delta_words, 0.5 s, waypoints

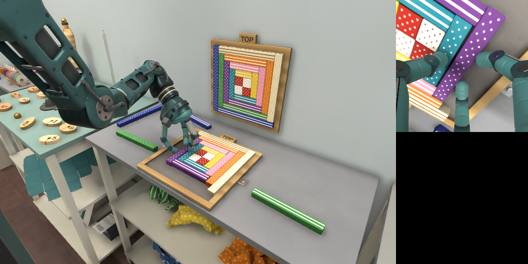R -59 440 645, 16 98 -13, -76 20 62, 42, tips 0 -29 153, 25 14 153, -25 15 153. Base. Camera 472, -2 52 86, 100 3 0

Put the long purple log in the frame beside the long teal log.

R right 4 near 2 tipaway 0 close 1t500500500i500500499m500500499 B500500500
